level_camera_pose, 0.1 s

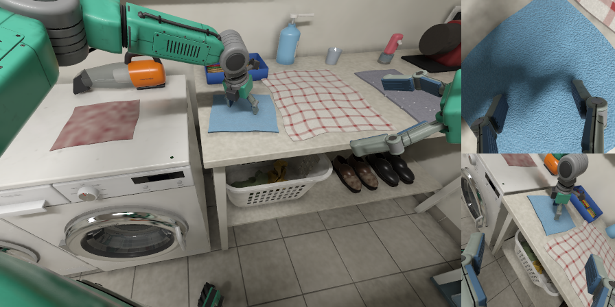R 209 174 248, -56 55 63, 56 -31 77, 116. L 40 376 573, 18 93 33, 88 0 -48, 82. Base. Camera 1274, 0 73 69, 100 0 0
R552543312444555563556469577116 L510594393518593533588500452082 B500500500

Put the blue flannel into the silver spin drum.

R552544312 L510595393518593533588500452082
